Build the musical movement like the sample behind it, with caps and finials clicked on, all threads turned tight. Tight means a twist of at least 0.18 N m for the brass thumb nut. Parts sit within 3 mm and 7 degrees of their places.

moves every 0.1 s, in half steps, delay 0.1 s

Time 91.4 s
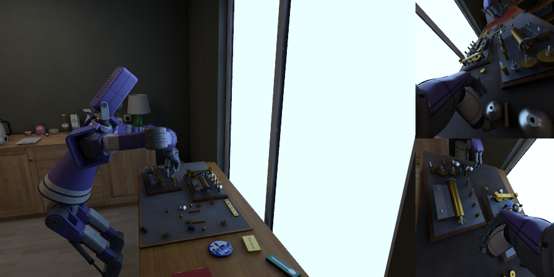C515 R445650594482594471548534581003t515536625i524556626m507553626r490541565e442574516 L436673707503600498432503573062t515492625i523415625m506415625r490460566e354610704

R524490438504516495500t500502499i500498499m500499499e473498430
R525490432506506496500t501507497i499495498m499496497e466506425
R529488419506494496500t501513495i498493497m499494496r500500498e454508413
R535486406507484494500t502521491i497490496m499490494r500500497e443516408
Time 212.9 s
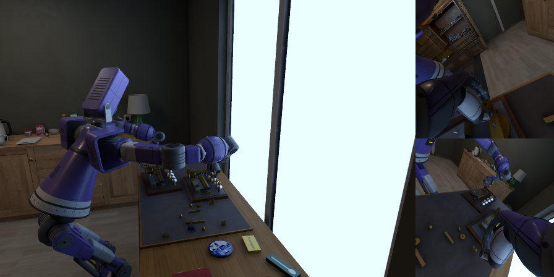C515 R506636556500600500445500583000t517539606i520551607m506543568r490541561e464586495 L396663668502600500592498540023t515472625i524435626m506435625r490457556e350595672

L500500500500410500500t500502500i499497500r500501505
L499502502498394499500r500501505e446510512
L497502501496390498500r500501505
L498500499496388498500r500501505e419502513
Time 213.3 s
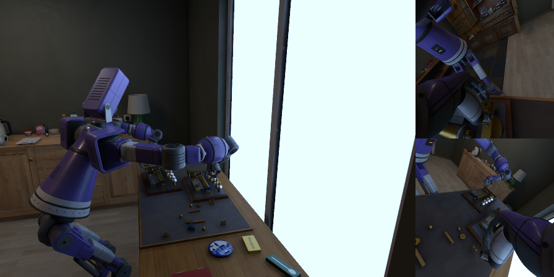C515 R506636556500600500445500583000t517539606i520551607m506543568r490541561e464587495 L396663668502600501555498583030t515476625i523430626m506431625r490458561e343597674

L500500500498392499500
L500500500498390499500
Rt501502499i500498499 L498500499499390497500e395494498
L498498499499390497500
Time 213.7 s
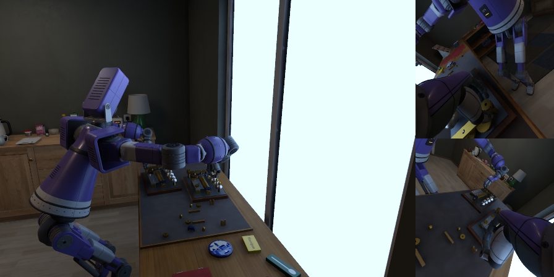C515 R506636556500600500445500583000t517539606i520551607m506543568r490541561e464586495 L396663668501600501475499597030t515476625i523430626m506431625r490459566e324597675

L500498500497394497500
L500500500497406497500e432482486
L501500498499420497500
L499500497499428497500
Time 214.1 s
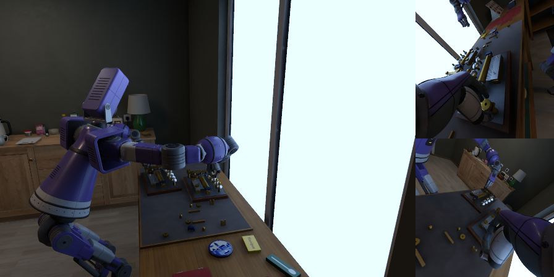C515 R506636556500600500445500583000t518539606i520551607m506543568r490541561e464587495 L395663668501600501414500551030t515476625i523430626m506431625r490459566e306594673

L499500497498432499500
L499500497498432499500e477510492
L501500498498432499500t500499500i500501500m500501500e484526492
L500500500498422499500t500494500i500506500m500505500e496536494
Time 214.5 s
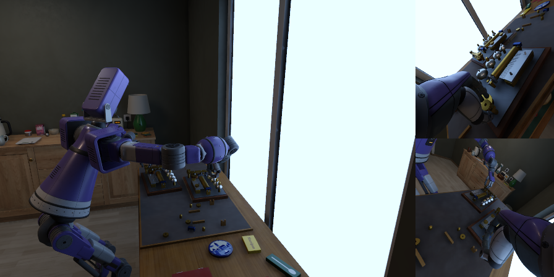C515 R506636556500600500445500583000t518539606i520551607m506543568r490541561e464587495 L395663668501600501400501501030t515476625i523430626m506431625r490459566e300593671

L501500503500414500500
L504498502501420498500t500494500i500506500m500505500
L504498502501456498500t500499499i500501499m500501499
L502498501501488498500t501494498i500503499m500502499r500500499
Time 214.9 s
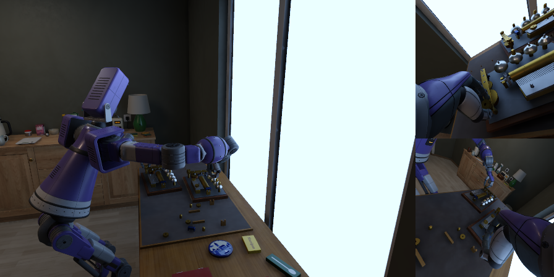C515 R506636556500600500445500583000t518539606i520551607m506543568r490541561e464586495 L395663668501600500416501445021t515471625i524436626m506435626r490459566e301600671

L500500500500504500500t502487496i499504498m500504498r500500497
L500500500500508500500t503484496i499506499m500506498
L502500501500514500500r500500497
L502500501500528500500r500500497
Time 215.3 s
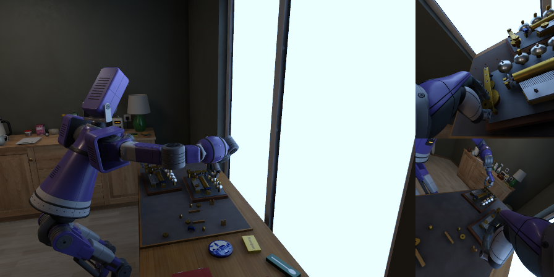C515 R506636556500600500445500583000t518539606i520551607m506543568r490541561e464586495 L395663668502600501418502443019t514470624i523437625m506436625r490459564e302600671

L500500500501556503500e486478498
L500502500501576503500t501486496r500500497e488462501
L500500500500580500500i499506498r500500497
L500500500500574500500
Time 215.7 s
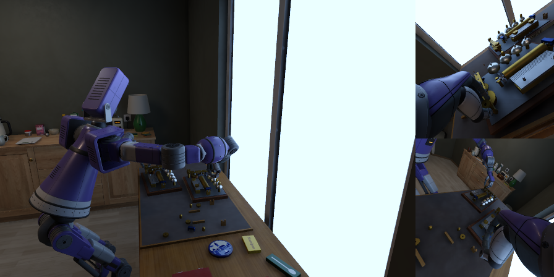C515 R506636556500600500445500583000t518539606i520551607m506543568r490541561e464586495 L395663668501600501403501478018t516470624i523437625m506437625r490459560e299596671

Ri500499499 L500500500500570500500r500499497e516486508
L502500501502572501500
L502500501502578501500
L501500498500580500500t498487496r500499499e545506512
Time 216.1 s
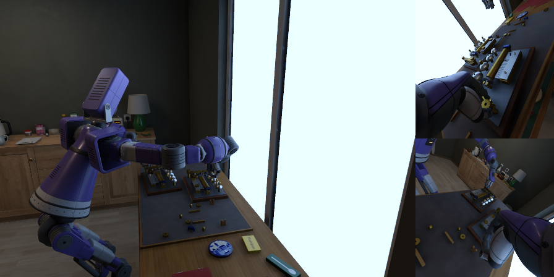C515 R506637556500600500445500583000t518539605i520551607m506543568r490541561e464587495 L395663668501600501405500531018t517470624i523437625m506437625r490458557e303593672

L501500498500592500500
L501500498502604501500
L501500498502608501500e592512510
L501500498501612503500
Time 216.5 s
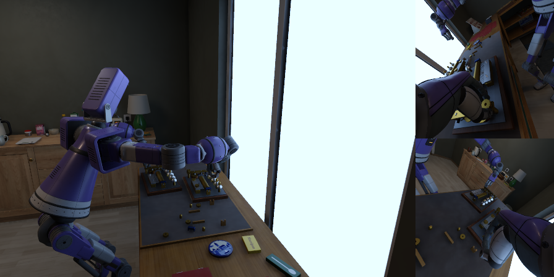C515 R506636556500600500445500583000t518539605i519551607m506543568r490541561e464587495 L395663668502600501446500584018t516469624i523436625m506437625r490458556e315595675

L501500498501614503500e605502498
L501500498504612502500
L501500498504612502500
L501500498503608503500e577492485
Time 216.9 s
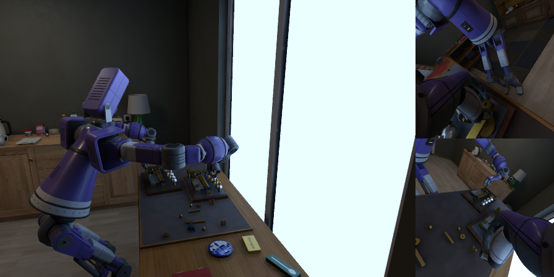C515 R506636556500600500445500583000t518539605i519551607m506543568r490541561e464587495 L395663668503600500526499596018t516470624i523437625m506437625r490458556e337596675

L499500497505612504500
L499500497505608503500
L500500500504574502500e528490493
L500500500501530503500t497487496r500499500
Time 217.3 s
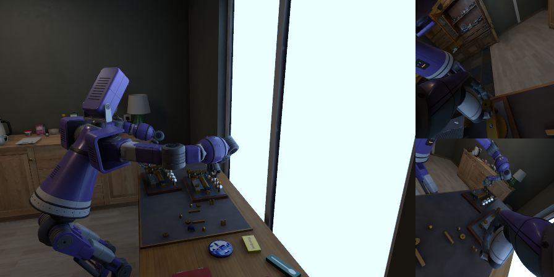C515 R506637556500600500445500583000t518539605i519551607m506543568r490541561e464586495 L396663668502600500588498548018t516470624i523437625m506437625r490457556e349595672

hold
L498500499502502501500
hold
hold
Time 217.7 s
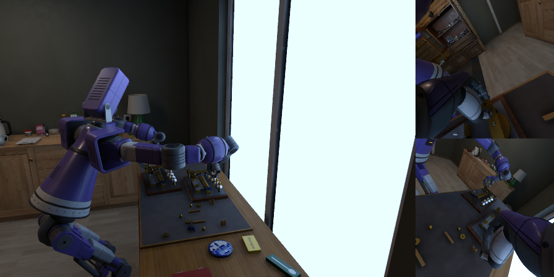C515 R506636556500600500445500583000t518539605i519551607m506543568r490541561e464587495 L396663668501600500594499535018t515470624i523437625m506437625r490457556e351594672

L501500498500498500500t499489497i500505499
Lt500495499i500502499m500502499
L498500499500496500500t500501500i500499500m500499500
L498500499500494500500t500501500
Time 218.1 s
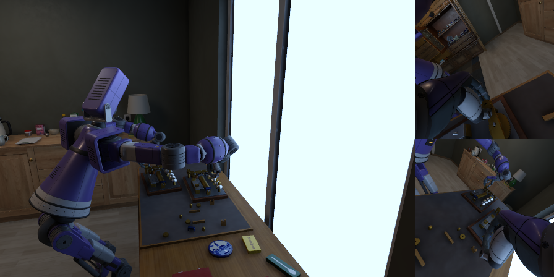C515 R506636556500600500445500583000t518539605i519551607m506543568r490541561e464587495 L396663668501600500593499536018t515470624i524437625m506437625r490457556e351594672

L500500500500488500500t500501500i499498500m500498500
L500500500500476500500t500502500i500497500m500497500
L500500500498442499500t500503500i500496500m500496500
L500500500499408497500t500503499e462508511
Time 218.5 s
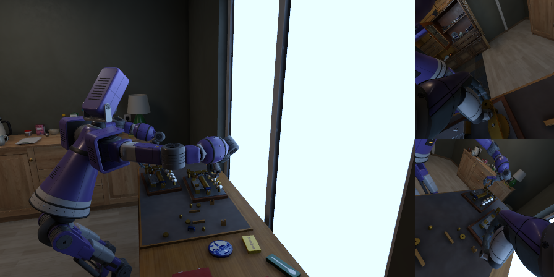C515 R506636556500600500445500583000t518539605i519551607m506543568r490541561e464587495 L395663668501600501589499546023t515472624i523434625m506435625r490457556e350594672

L497500501498392499500t500502500r500502503
L497500501498392499500i500499500r500501505
L500502500498388499500r500501505e417504512
L500500500496388498500r500501506
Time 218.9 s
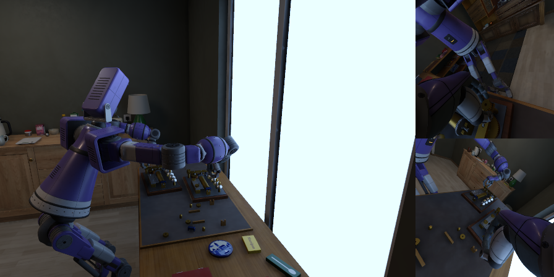C515 R506636556500600500445500583000t518539605i519551607m506543568r490541561e464586495 L395664668501600501535499594029t515475624i524431625m506431625r490458558e339597674

L500498500497392497500m500499501r500501505e403496504
L497500501499390497500r500501504
Rt500502500 L498498499499392497500r500501502
L500498500499392497500e409480487
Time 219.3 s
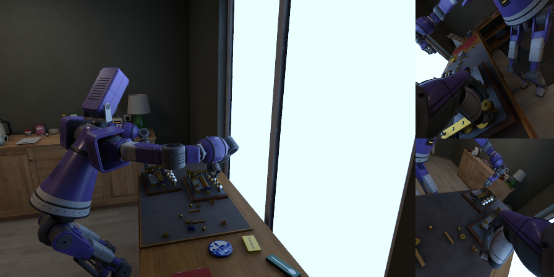C515 R506637556500600500445500583000t518539605i519551607m506543568r490541561e464586495 L395664668501600501454499589030t515475624i524431625m506431626r490459565e319596675

L500500500499406497500
Ri500498499 L501500498497422497500
L499498497498430499500
L499500497498432499500
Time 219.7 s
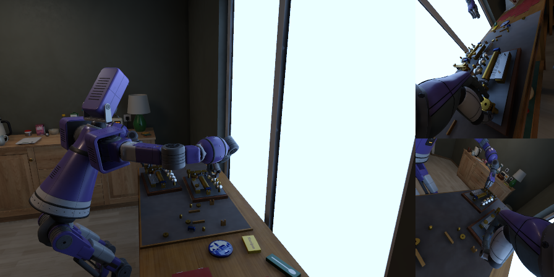C515 R506636556500600500445500583000t517540606i519551607m506543568r490541561e464587495 L395664668501600501407501537030t515475624i524431625m506430626r490460566e304593673

L501500498498434499500e479512493
L501500498498434499500t500499500m500501500e484528492
L500500500498426499500t500495500i500505500m500506500e494540493
L501500503498414499500e510544498
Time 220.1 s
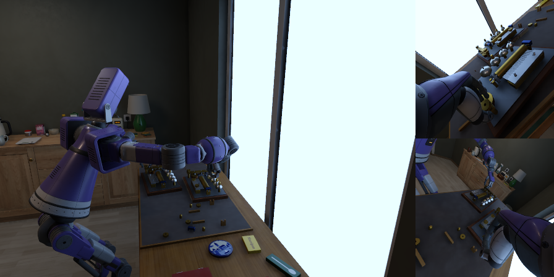C515 R506636556500600500445500583000t517540606i519551607m506543568r490541561e464587495 L395664668501600500401501487029t515475624i524431625m506431626r490460566e299595671

L501498503501420498500t500495500i500505500m500506500
L502498501502458496500t500495500i500505500m500501499
Rt500501499 L502500501501490498500t501495499i500502500m500503499
L502500501500502500500t502490497i499503499m500505498r500500498
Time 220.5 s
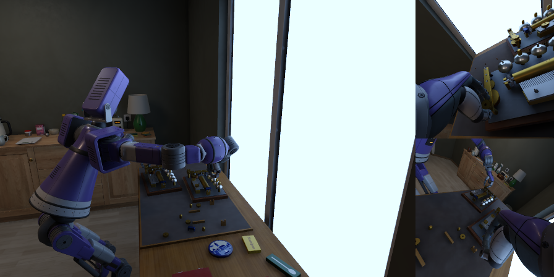C515 R506637556500600500445500583000t517540606i519551607m506543568r490541561e464587495 L395663668502600500419502441021t514472625i524436626m506435626r490460566e302602671

L500500500501508503500t502487496i499504498m500507497r500500497
L500500500502514501500t501490497i499503499m500505498
L500500500500530500500r500500497
L500500500499554502500r500500497
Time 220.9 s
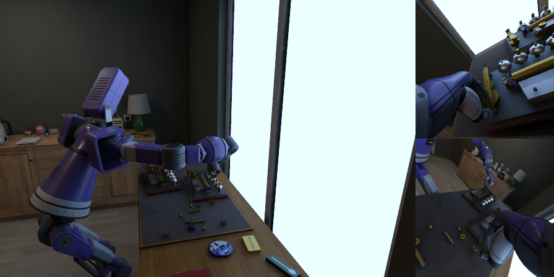C515 R506636556500600500445500583000t517539606i519551607m506543568r490541561e464587495 L395663668502600501416502445019t516471624i523437625m506437625r490460563e301601671

L500500500499574502500
L500500500500578500500t499490497i500504498r500500497
L500500500503574499500t499489497i500505498m500505498
L500500500503574499500t499487496r500499497
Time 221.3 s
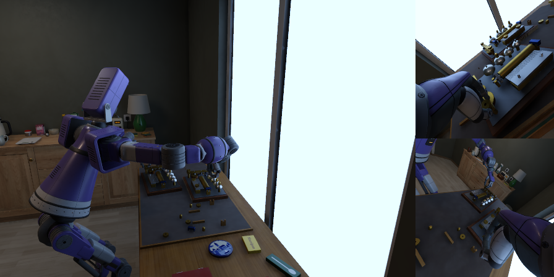C515 R506636556500600500445500583000t517539606i519551607m506543568r490541561e464587495 L395663668501600500400501490019t516470624i523436625m506437625r490460560e298598670

L502500501502578501500i499505499m500506498
L502500501500584500500t499486496i499506499
L501500498500586500500r500499499
L501500498502596501500
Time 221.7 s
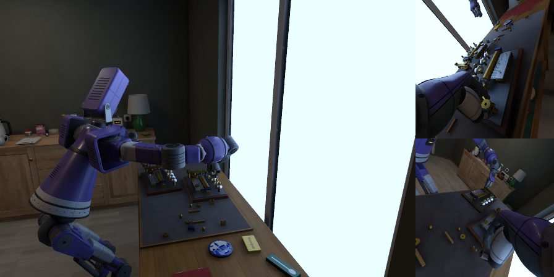C515 R506636556500600500445500583000t517539606i519551607m506543568r490541561e464587495 L395664668501600501412501547018t516470624i524436625m506437625r490459557e304599672

L501500498502606501500e590512515
L501500498501610503500t499487496r499499499
L501500498503612503500
L501500498504612502500e602496499
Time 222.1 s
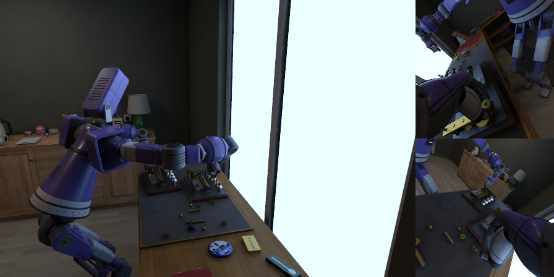C515 R506636556500600500445500583000t517539606i519551607m506543568r490541561e464587495 L395663668502600500468500595018t516470624i524436625m506437625r490458556e321602675

L499500497504612502500
L499500497503614503500e588486490
L499500497505612504500
L500500500505612503500e560476488
